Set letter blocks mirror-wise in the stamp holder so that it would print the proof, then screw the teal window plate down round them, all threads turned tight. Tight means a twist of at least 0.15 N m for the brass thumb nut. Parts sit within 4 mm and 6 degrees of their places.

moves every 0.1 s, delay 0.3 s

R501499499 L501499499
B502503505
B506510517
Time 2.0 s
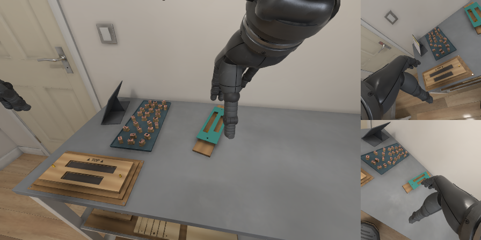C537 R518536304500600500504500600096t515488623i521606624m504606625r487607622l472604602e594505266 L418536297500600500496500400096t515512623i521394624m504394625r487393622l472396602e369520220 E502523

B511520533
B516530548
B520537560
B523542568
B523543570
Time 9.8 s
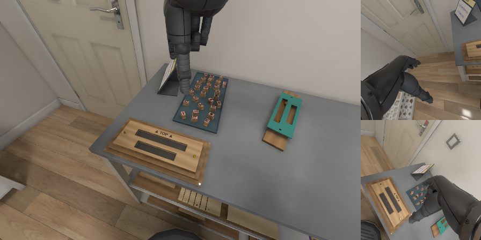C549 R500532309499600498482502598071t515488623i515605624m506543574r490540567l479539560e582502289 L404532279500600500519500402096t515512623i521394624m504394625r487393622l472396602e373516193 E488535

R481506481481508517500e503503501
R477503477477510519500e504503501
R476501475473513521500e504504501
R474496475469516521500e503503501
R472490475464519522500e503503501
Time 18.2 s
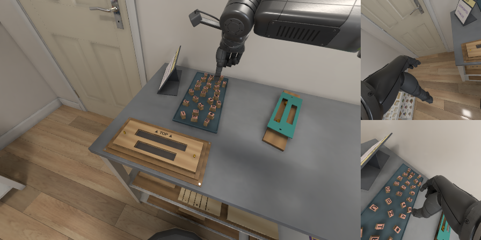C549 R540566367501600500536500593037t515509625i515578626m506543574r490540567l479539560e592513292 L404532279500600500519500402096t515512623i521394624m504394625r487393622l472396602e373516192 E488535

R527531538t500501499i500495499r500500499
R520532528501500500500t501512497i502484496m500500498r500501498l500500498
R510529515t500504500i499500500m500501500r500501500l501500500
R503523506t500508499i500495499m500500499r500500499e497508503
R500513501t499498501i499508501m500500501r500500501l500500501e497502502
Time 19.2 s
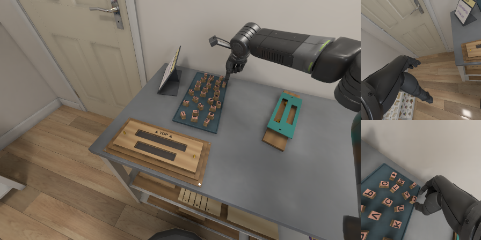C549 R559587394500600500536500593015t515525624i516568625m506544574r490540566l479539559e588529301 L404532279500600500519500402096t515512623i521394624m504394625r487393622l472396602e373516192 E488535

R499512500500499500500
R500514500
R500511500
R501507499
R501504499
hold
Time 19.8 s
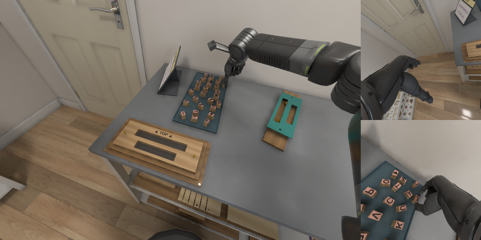C549 R558592394501600500535500594016t515525624i516569626m506544574r490540566l478539560e588531302 L404532279500600500519500402096t515512623i521394624m504394625r487393622l472396602e373516192 E488535

R500500499
hold
hold
hold
Rt500502500i499497500
R500499499t500505500i499495500
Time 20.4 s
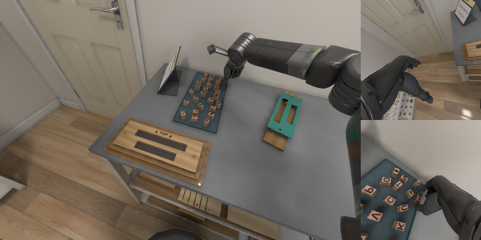C549 R558594394500600500536500593016t515525624i516569626m506544574r490540566l478539560e588533302 L404532279500600500519500402096t515512623i521394624m504394625r487393622l472396602e373516192 E488535

Ri500494500
Rt500504500i501494500
Rt500504500
R501499499t500501500i500498499
Rt501504499i501494498m500500499r500500499
R501498499t501509497i502489496m500500497r500500497l501501498
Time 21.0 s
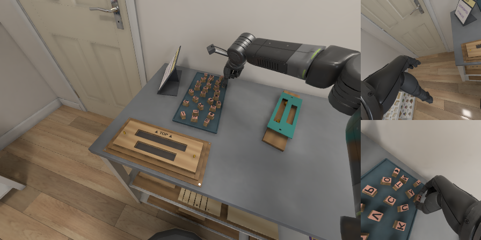C549 R558594394501600500535500594008t515529624i516563626m506544574r490540566l478539560e588533302 L404532279500600500519500402096t515512623i521394624m504394625r487393622l472396602e373516192 E488535

R501490499t501514496i502486496
R500481498500499500500m500500497r500500497l501501497
R498477494500495500500m500500497r500500497
R494480488500489500500m500500497r500500497l500500498
R489483479500479501500m500500497r500500497l500500498
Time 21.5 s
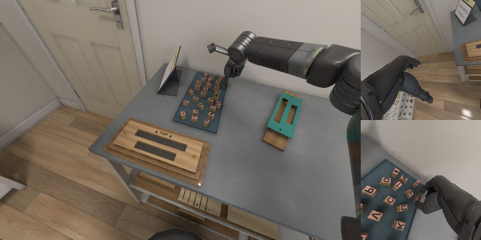C549 R558592394500600500535500594006t515530624i516560625m506544572r490540564l479540558e588532302 L404532279500600500519500402096t515512623i521394624m504394625r487393622l472396602e373516192 E488535

R485487471500471501500e528494483
R482488466500466500500m500500497r500501497l500501498e530498481
R480490463500464500500e527504483
R479493463499463500500m500500497r500501497l500501498e524508486
R479494463499462500500e519508488
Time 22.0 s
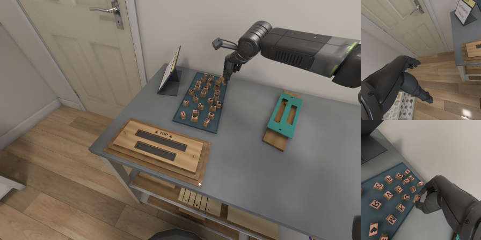C549 R553584385500600500502500600007t515530624i516560625m506544568r490540560l479540554e597529296 L404532279500600500519500402096t515512623i521394624m504394625r487393622l472396602e373516192 E488535

R479495462499461501500m500501497r500501498l500501498e515508491
R479495461499461501500
R479496461499462501500
R479497462499462500500
R479497462500461500500
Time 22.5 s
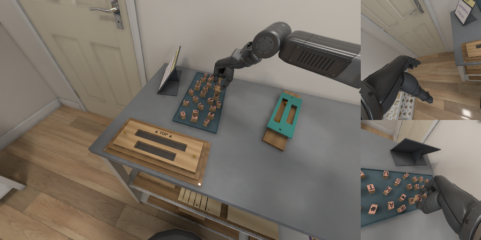C549 R542580366501600500440500580007t515530624i516560625m507545563r490542556l478542551e608531289 L404532279500600500519500402096t515512623i521394624m504394625r487393622l472396602e373516192 E488535

R479498462499462501500e496505505
R479499461499462501500
R478498462499462500500
R478500461499461500500
R478500462499461500500
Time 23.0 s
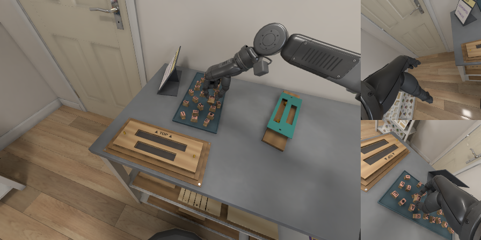C549 R531579347500600501403500524007t515530624i516560625m507545562r490542556l478542551e610536289 L404532279500600500519500402096t515512623i521394624m504394625r487393622l472396602e373516192 E488535

R479501462499462500500e479501516
R479501461499462500500e477499516
R479501461499462500500e474500517
R479502462499462500500e471503518
R481504465499465500500t502514496r499501500e471502516
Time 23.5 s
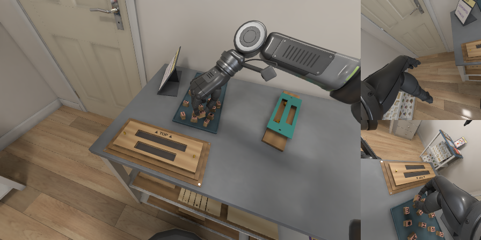C549 R519580327500600501410500457007t515530624i516560625m507545562r490542556l478542551e603538295 L404532279500600500519500402096t515512623i521394624m504394625r487393622l472396602e373516192 E488535

R483505468500468500500e472501514
R486507473500474500500
R489509480500480500500
R494512488500488500500
R498515494499495500500
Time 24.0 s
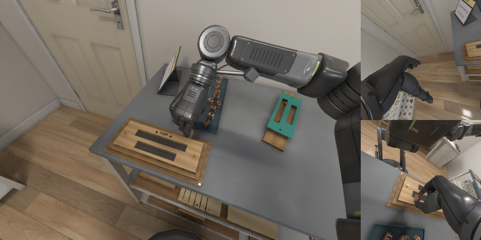C549 R509581309500600500452500412007t515530624i516560625m507545562r490543556l478542551e589538303 L404532279500600500519500402096t515512623i521394624m504394625r487393622l472396602e373516192 E488535

R501511498
R501504500500500500500
hold
R501499499
hold
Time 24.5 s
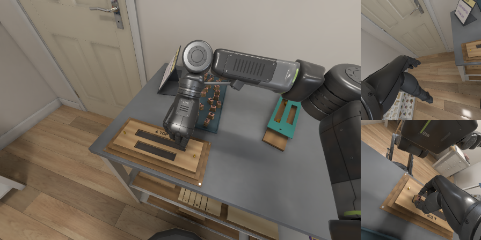C549 R507587305500600499466500406007t515531624i516560625m507545562r490543556l478542551e584542306 L404532279500600500519500402096t515512623i521394624m504394625r487393622l472396602e373516192 E488535

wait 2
R501500499
R501502498500501500500
R501504497500502500500
R501505498
R501504499
R501504499
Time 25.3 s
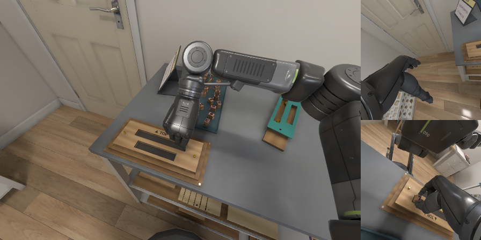C549 R507588305500600500466500406007t515531624i516560625m507545562r490543556l478542551e584542306 L404532279500600500519500402096t515512623i521394624m504394625r487393622l472396602e373516192 E488535

R501504499e499498500
Re499498500
hold
hold
Rt501508498i501493498
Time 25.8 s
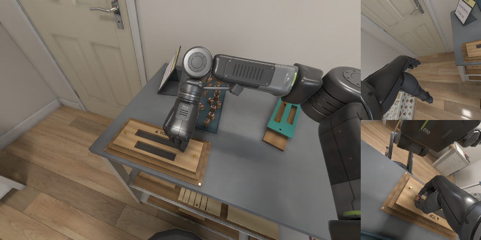C549 R506591305500600500465500406007t515530624i516560625m507545562r490543556l478542551e584543306 L404532279500600500519500402096t515512623i521394624m504394625r487393622l472396602e373516192 E488535

R501499499t500501500i500499500
Rt500499500i500501500
Rt500499500i500502500
Rt500498500i500502500
R501497500t500498500i499503500
R501490500t500495500i499506500m500500502r500499502l500499501
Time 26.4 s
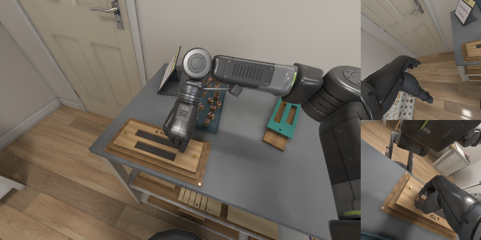C549 R506591305500600500465500406010t515528624i515562626m507545562r490543556l478542551e584543306 L404532279500600500519500402096t515512623i521394624m504394625r487393622l472396602e373516192 E488535

R501483500500501500500t501497500m500499507r500498506l501498505
R501481504500505500500m500499505r500500505l500499503
R502483511501510501500m500499507r500499503l501498505
R503486520502519502500m500500505r500500502l501499504
R504488528502526503500m500500505r500500502e519494491
R504491534502532504500r500500502e520494490
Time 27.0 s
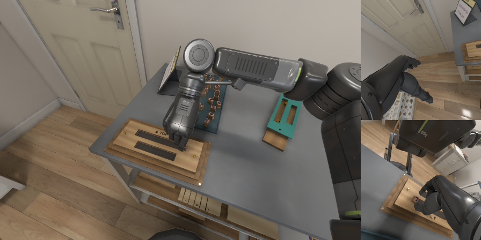C549 R506586305500600500462500407017t515524624i515569626m507544568r490541561l478540555e584541305 L404532279500600500519500402096t515512623i521394624m504394625r487393622l472396602e373516192 E488535

R504493536503534504500r500500502l500500502e521496489
R504495537504535503500r500500502e519495489
R504496537504535503500r500500502
R504497537505536502500r500499501
R503500537505536501500r500499501
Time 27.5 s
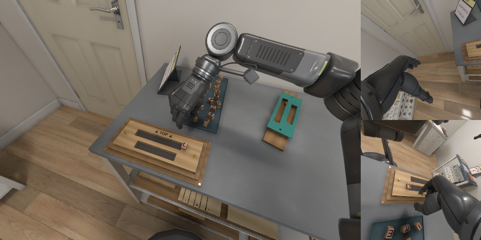C549 R508580320496600504424500435017t515524624i515569626m507544573r490541564l479539559e593538301 L404532279500600500519500402096t515512623i521394624m504394625r487393622l472396602e373516192 E488535

R502501537505536501500e506490494
R502503536505535501500e501487496
R503504535506533500500e497486498
R502505532505530499500e492486501
R501508527504526499500
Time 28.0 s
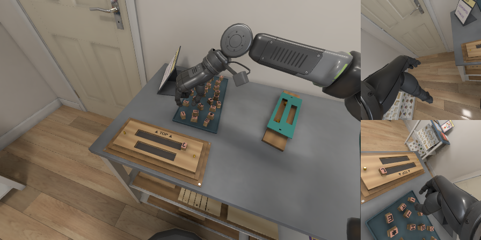C549 R509580340499599513400500493017t515524624i515569626m507544573r490540566l478539560e598535297 L404532279500600500519500402096t515512623i521394624m504394625r487393622l472396602e373516192 E488535

R501510521503521499500
R501513513503513499500
R501515505502506499500
R501510500501502500500
hold
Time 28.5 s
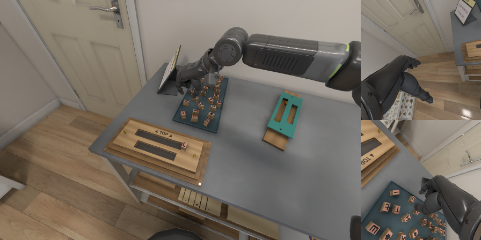C549 R511583356508598517409500542017t515524624i515569626m507544573r490540566l478539560e595529297 L404532279500600500519500402096t515512623i521394624m504394625r487393622l472396602e373516192 E488535

hold
hold
hold
R500505500
R499511500
R500514500
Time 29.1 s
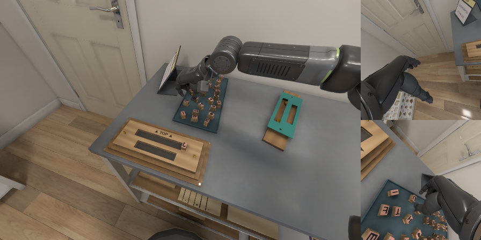C549 R511587358510598518412500547017t515524624i515569626m507544573r490540566l478539560e594529298 L404532279500600500519500402096t515512623i521394624m504394625r487393622l472396602e373516192 E488535

R500511499
R501508499
R501504499
hold
hold
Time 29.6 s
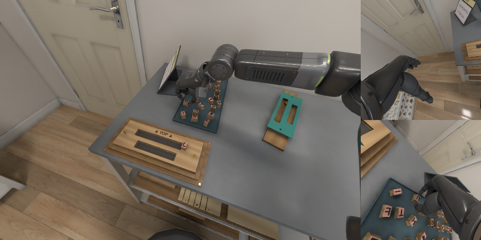C549 R510593358510598518412500547017t515524624i515569626m507544573r490540566l478539560e594532299 L404532279500600500519500402096t515512623i521394624m504394625r487393622l472396602e373516192 E488535

hold
R500500499t500505500i501493500e498496500
Re498497500
R500499500t500505500i501493500
R501499500t499504500
Rt500504500
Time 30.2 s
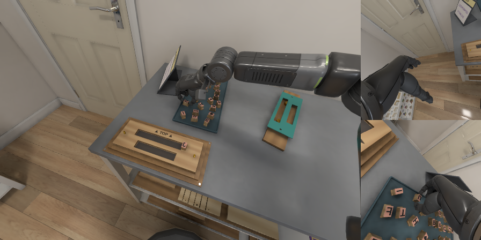C549 R510594358510598518412500547013t516527624i515565626m507544573r490540566l478539560e593532299 L404532279500600500519500402096t515512623i521394624m504394625r487393622l472396602e373516192 E488535

Rt500504499i500494498l500500499
R501499499t501509497i501488496m500500498r500500497l501500497
R501498499t501510497i502487496m500500497
R501489499t501511497i502488496m500500497r500500497l501501497
R501480498500499500500t501513496i502487496m500500497r500500497l501500497
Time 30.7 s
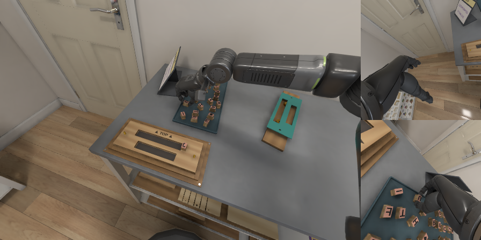C549 R510595358510598518412500547008t515530625i516562626m507544574r490540566l478539560e593532300 L404532279500600500519500402096t515512623i521394624m504394625r487393622l472396602e373516192 E488535

R500476494500496500500m500500497l500500498
R500477489500490500500m500500497r500500497l500500498
R498480479500481500500m500500497r500501497l500500498
R498483471500473500500
R497487465500467500500i502487495m500500497r500501497l500501498e509508497
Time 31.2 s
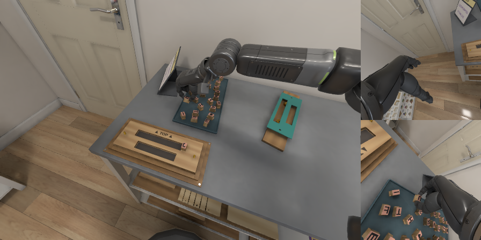C549 R510589357509598519411500545007t515530624i516560626m507544569r490540561l479539555e594530299 L404532279500600500519500402096t515512623i521394624m504394625r487393622l472396602e373516192 E488535

R497489462499464500500e506510499
R496491461499463500500m500500497r500501498e501510502
R496493461499463500500t502513496m500501498r500501499l500501499e499510503
R496497461500463500500e496510505
R495498461499462500500e492509507
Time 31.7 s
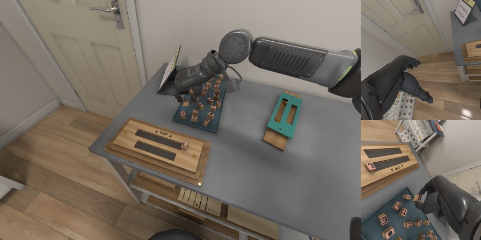C549 R508580341499598521400500492007t515530624i516560625m507544565r490541557l478541552e599533296 L404532279500600500519500402096t515512623i521394624m504394625r487393622l472396602e373516192 E488535

R495500461499462500500r499501499e486508510
R495501461499463500500e485507510
R496504463499465499500e484506510
R497506468500468499500e483506510
R497508474500475500500e485506508
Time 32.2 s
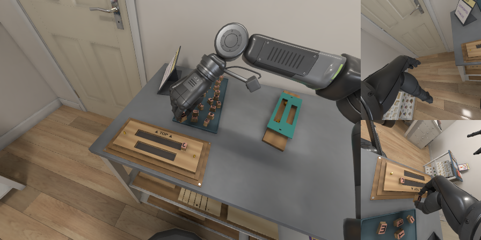C549 R505579321486598516427500432007t516530624i516560625m507545563r490542556l478542551e596537299 L404532279500600500519500402096t515512623i521394624m504394625r487393622l472396602e373516192 E488535

R498511480499482500500e489507506
R499515488499489500500e493507504
R500517495
R501511499
hold
